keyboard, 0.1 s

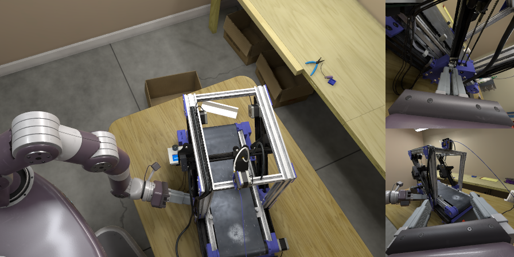R 23 950 60, 54 7 84, 83 -22 -51, 94. L 16 1076 329, 96 24 -11, 10 -70 -70, 8. Camera 1173, 3 87 49, 100 -3 0

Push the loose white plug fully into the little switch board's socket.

L> z14
